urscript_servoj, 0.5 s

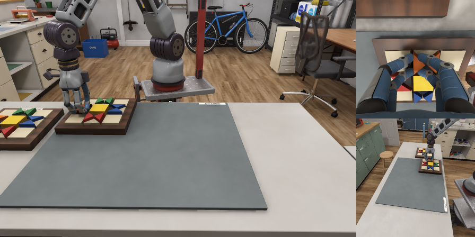R joints 52 24 113 0 44 143, 608 -388 57, -1 0 -100, -97 25 1, 7, tips 18 -10 146, 18 12 146, -18 11 146, -18 -11 146. Torso joints 345. Camera 1404 -242 443, -83 22 -50, 26 97 0
servoj([0.9025, 0.4204, 1.9687, -0.0076, 0.7625, 2.4985])
rq_move(242)
set_thumb([0.018, -0.010, 0.146])
set_index([0.018, 0.012, 0.146])
set_middle([-0.018, 0.011, 0.146])
set_ring([-0.018, -0.011, 0.146])
set_torso([0.345])

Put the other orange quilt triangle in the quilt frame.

rq_move(222)
set_thumb([0.018, -0.016, 0.147])
set_index([0.018, 0.018, 0.146])
set_middle([-0.018, 0.017, 0.146])
set_ring([-0.018, -0.016, 0.146])
